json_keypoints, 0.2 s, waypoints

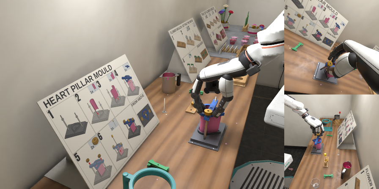R 307 450 137, 5 1 -100, 100 4 5, 30, tips 21 40 176, 34 91 177, 9 92 178, -14 59 84, -31 57 76. Base. Camera 25 1139 560, 56 -69 -46, -77 -63 0
{"arm": {"points": [300.8, 448.9, 257.1, 282.3, 449.4, 136.0, 332.1, 451.3, 138.7], "thumb": [21.1, 40.0, 176.5], "index": [33.8, 90.8, 177.5], "middle": [9.2, 91.7, 177.7], "ring": [-13.9, 58.9, 84.1], "little": [-31.2, 57.3, 75.9]}, "base": [0.0, 0.0, 0.000]}

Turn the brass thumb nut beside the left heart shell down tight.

{"arm": {"points": [299.1, 440.5, 255.5, 275.4, 438.9, 135.3, 324.6, 440.8, 135.7], "thumb": [21.1, 40.3, 176.5], "index": [33.7, 90.6, 177.5], "middle": [9.2, 92.1, 177.7], "ring": [-13.9, 57.2, 90.8], "little": [-30.0, 56.1, 80.2]}, "base": [0.0, 0.2, 0.000]}
